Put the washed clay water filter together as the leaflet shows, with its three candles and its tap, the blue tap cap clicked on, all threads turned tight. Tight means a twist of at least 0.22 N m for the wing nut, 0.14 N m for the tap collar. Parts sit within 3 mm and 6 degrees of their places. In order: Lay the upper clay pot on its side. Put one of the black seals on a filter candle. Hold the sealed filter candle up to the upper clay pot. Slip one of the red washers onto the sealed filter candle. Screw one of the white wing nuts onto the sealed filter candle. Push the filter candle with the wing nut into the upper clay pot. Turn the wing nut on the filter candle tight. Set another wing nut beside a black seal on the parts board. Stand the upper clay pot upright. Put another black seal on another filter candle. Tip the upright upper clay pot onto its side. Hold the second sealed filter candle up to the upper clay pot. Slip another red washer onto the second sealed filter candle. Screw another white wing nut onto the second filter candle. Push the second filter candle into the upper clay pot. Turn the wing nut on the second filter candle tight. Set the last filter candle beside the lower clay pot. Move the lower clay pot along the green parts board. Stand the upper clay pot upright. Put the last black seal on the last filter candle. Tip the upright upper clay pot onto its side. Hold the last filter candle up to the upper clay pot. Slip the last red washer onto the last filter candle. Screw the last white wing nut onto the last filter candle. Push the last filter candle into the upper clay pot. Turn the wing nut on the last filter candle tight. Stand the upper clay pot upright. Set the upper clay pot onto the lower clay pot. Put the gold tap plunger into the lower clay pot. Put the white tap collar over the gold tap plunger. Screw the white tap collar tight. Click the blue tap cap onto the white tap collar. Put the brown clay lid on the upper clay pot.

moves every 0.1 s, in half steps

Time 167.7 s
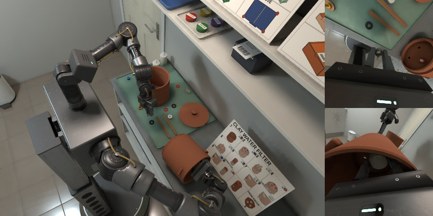C555 R536792380440508579558436551051e539732292 L485788442514597478580476444021e455699511

L537438424454414500500
L535450430450416503500
L532460437445418507500
L532470443439420509500
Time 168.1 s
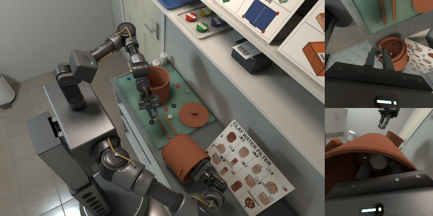C555 R536792380440508579558436551051e539732292 L493777428531587460595470507021e453702513

L528480448436424512500
L526488455433430514500e470594526
L524498462429436516500e458610527
L521506469425440520500e442632527
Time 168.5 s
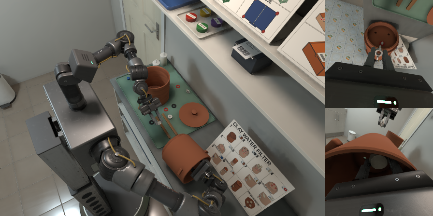C555 R536792380440508579558436551051e539732292 L499775418548567444579496562021e448720517

L519516475421446523500e427648520
L517524482418452525500
L515530491415458530500
L512536499413466531500
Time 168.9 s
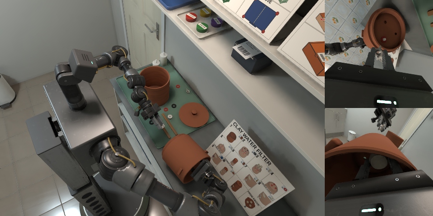C555 R536792380440508579558436551051e539732292 L503779414560542432550547573021e433749519

L511542504413472534500
L510548510411480538500e421598473
L509552515412488543500e438578469
L510552520414494546500e453566465
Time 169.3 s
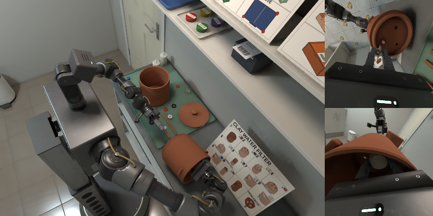C555 R536792380440508579558436551051e539732292 L505786416563517425526587541021e418769514

L513550517417500553500
L519540508422506560500
L524528495439508549500
L526512478470504526500
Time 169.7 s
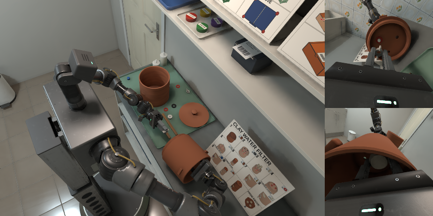C555 R536792380440508579558436551051e539732292 L509796418560494421487598483021e414779505

L524502472492500509500
L516498478
L509498488
hold
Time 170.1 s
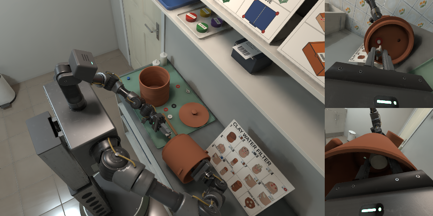C555 R536792380440508579558436551051e539732292 L512796414561493421483596479021e418781501

hold
hold
L499500498
hold
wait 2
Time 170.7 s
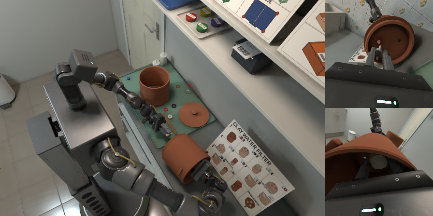C555 R536792380440508579558436551051e539732292 L513796413561494421483596479021e418781501

L510494474
L523490447e536506468
L527490444
L524494459500500500500
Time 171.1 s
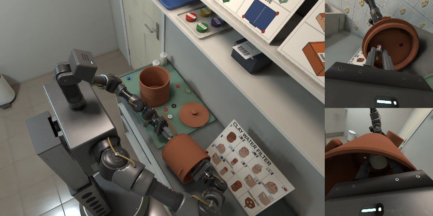C555 R536792380440508579558436551051e539732292 L516795406561493421483596479021e423782496

L511498479
hold
hold
hold
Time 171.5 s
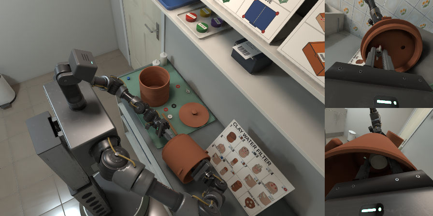C555 R536792380440508579558436551051e539732292 L518794403561493421483596479021e425782494

hold
L502500499
L503498498
L502498496
L502498496
